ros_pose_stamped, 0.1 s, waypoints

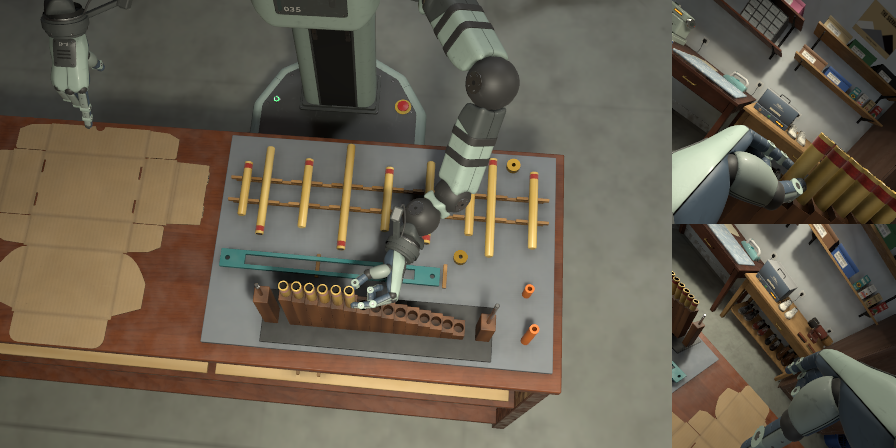R 489 -278 534, 0 0 -100, 100 0 0, 60, tips 13 -11 103, 13 88 104, 5 37 63, -9 34 56. L 693 134 207, 47 -89 1, -89 -47 1, 7, tips 13 -25 104, 13 -52 106, 6 -38 52, -8 -36 47. Base. Camera 1064 211 1664, -33 -8 -94, -10 99 -5
right_pose: {position: {x: 0.4890, y: -0.2777, z: 0.5341}, orientation: {x: -0.707, y: -0.707, z: 0.001, w: 0.001}}
right_gripper: {position: 0.0603}
right_thumb: {thumb_x: 0.0127, thumb_y: -0.0106, thumb_z: 0.1032}
right_index: {index_x: 0.0128, index_y: 0.0876, index_z: 0.1043}
right_middle: {middle_x: 0.0051, middle_y: 0.0370, middle_z: 0.0625}
right_ring: {ring_x: -0.0086, ring_y: 0.0336, ring_z: 0.0559}
left_pose: {position: {x: 0.6933, y: 0.1337, z: 0.2068}, orientation: {x: 0.605, y: -0.362, z: 0.606, w: 0.369}}
left_gripper: {position: 0.0070}
left_thumb: {thumb_x: 0.0128, thumb_y: -0.0249, thumb_z: 0.1043}
left_index: {index_x: 0.0129, index_y: -0.0515, index_z: 0.1056}
left_middle: {middle_x: 0.0057, middle_y: -0.0376, middle_z: 0.0524}
left_ring: {ring_x: -0.0083, ring_y: -0.0359, ring_z: 0.0466}
base: {forward: 0.0000, left: 0.0000, turn_left: 0.000}

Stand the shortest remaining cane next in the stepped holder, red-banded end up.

right_pose: {position: {x: 0.4884, y: -0.2777, z: 0.5343}, orientation: {x: -0.707, y: -0.707, z: 0.000, w: 0.001}}
right_gripper: {position: 0.0600}
right_thumb: {thumb_x: 0.0125, thumb_y: -0.0103, thumb_z: 0.1033}
right_index: {index_x: 0.0136, index_y: 0.0890, index_z: 0.1043}
right_middle: {middle_x: 0.0051, middle_y: 0.0369, middle_z: 0.0624}
right_ring: {ring_x: -0.0086, ring_y: 0.0336, ring_z: 0.0558}
left_pose: {position: {x: 0.6930, y: 0.1335, z: 0.2070}, orientation: {x: 0.605, y: -0.362, z: 0.605, w: 0.369}}
left_gripper: {position: 0.0102}
left_thumb: {thumb_x: 0.0128, thumb_y: -0.0222, thumb_z: 0.1044}
left_index: {index_x: 0.0129, index_y: -0.0548, index_z: 0.1058}
left_middle: {middle_x: 0.0056, middle_y: -0.0376, middle_z: 0.0523}
left_ring: {ring_x: -0.0083, ring_y: -0.0354, ring_z: 0.0470}
base: {forward: -0.0001, left: 0.0002, turn_left: 0.000}
